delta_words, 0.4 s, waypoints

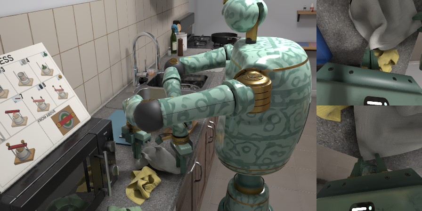R 65 712 1035, 1 100 0, -32 0 95, 35. L -107 648 1032, -2 100 0, 79 2 -61, 2. Base. Camera 726, -1 39 92, 100 4 0

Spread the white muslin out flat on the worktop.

R right 1 down 2 tipaway 0 open 2 L right 0 close 2 B500500500
